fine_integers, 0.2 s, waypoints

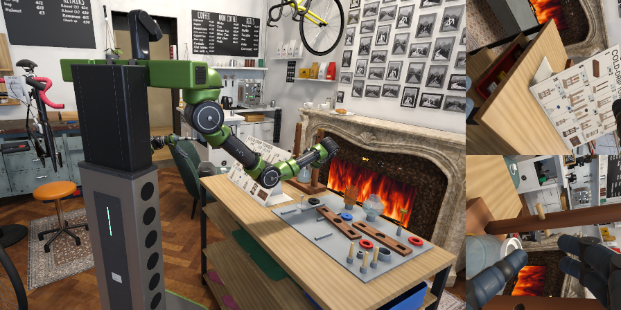R 701 -500 204, 81 54 -23, 24 4 97, 28, tips 0 -23 146, 12 22 147, -12 22 147. L 610 195 183, 57 -72 -40, -10 -54 84, 126, tips 0 75 145, 12 -74 147, -12 -74 147. Base. Camera -728 -709 657, 87 39 -31, 42 -91 2
70091,-49984,20435,10864,18169,15219,2791,0,-2329,14564,1151,2164,14697,-1151,2180,14685,61024,19547,18342,20321,2516,6942,12610,0,7515,14545,1152,-7407,14654,-1152,-7407,14654,0,0,0

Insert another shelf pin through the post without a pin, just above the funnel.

67911,-52776,20498,11007,15764,16535,2788,0,-2333,14560,1152,2112,14688,-1151,2173,14716,61023,19540,18341,20306,2522,6943,12610,0,7519,14542,1152,-7410,14652,-1152,-7410,14652,11,10,0
